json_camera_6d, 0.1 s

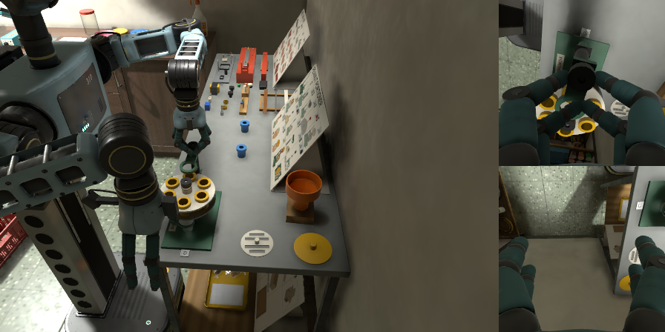R -164 142 585, 0 77 64, 6 -64 77, 112, tips 19 -66 131, 19 66 131, -19 66 131, -19 -66 131. L -157 -49 941, -1 77 64, 99 -9 13, 22, tips 18 19 130, 19 -19 131, -19 -6 126, -19 7 126. Base. Camera 1631, 0 -77 -64
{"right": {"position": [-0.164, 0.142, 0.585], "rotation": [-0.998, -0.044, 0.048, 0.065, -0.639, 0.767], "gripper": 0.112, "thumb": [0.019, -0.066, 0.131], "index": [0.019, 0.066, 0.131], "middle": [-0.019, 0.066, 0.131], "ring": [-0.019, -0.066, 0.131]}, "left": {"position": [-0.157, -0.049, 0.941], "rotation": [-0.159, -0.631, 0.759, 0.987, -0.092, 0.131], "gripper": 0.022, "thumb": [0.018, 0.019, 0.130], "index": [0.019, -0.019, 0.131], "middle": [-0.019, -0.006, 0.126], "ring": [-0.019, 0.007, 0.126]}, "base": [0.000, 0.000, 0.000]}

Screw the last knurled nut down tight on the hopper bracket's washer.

{"right": {"position": [-0.164, 0.142, 0.585], "rotation": [-0.998, -0.044, 0.048, 0.065, -0.639, 0.767], "gripper": 0.112, "thumb": [0.019, -0.066, 0.131], "index": [0.019, 0.066, 0.131], "middle": [-0.019, 0.066, 0.131], "ring": [-0.019, -0.066, 0.131]}, "left": {"position": [-0.163, -0.049, 0.940], "rotation": [0.183, -0.628, 0.756, 0.983, 0.128, -0.132], "gripper": 0.008, "thumb": [0.018, 0.007, 0.126], "index": [0.019, 0.001, 0.123], "middle": [-0.019, 0.000, 0.124], "ring": [-0.019, 0.001, 0.124]}, "base": [0.000, 0.000, 0.000]}
